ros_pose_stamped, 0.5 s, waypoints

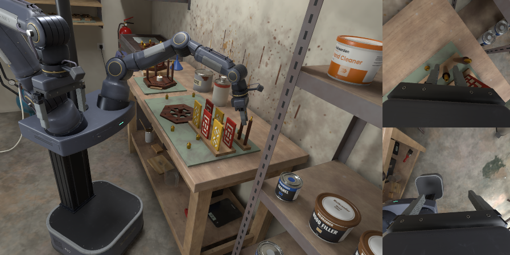R 330 -331 1187, 0 0 -100, 0 -100 0, 110. L 710 294 1013, 34 5 -94, 14 -99 0, 34. Base. Camera 897 -730 1546, -35 79 -51, 89 45 10
right_pose: {position: {x: 0.3302, y: -0.3307, z: 1.1869}, orientation: {x: -1.000, y: 0.001, z: 0.001, w: 0.000}}
right_gripper: {position: 0.1100}
left_pose: {position: {x: 0.7097, y: 0.2944, z: 1.0127}, orientation: {x: -0.982, y: -0.072, z: -0.174, w: 0.011}}
left_gripper: {position: 0.0336}
base: {forward: 0.0000, left: 0.0000, turn_left: 0.000}

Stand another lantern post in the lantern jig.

right_pose: {position: {x: 0.3301, y: -0.3307, z: 1.1870}, orientation: {x: -1.000, y: 0.001, z: 0.000, w: 0.000}}
left_pose: {position: {x: 0.7096, y: 0.2945, z: 1.0129}, orientation: {x: -0.982, y: -0.072, z: -0.175, w: 0.011}}
left_gripper: {position: 0.0000}
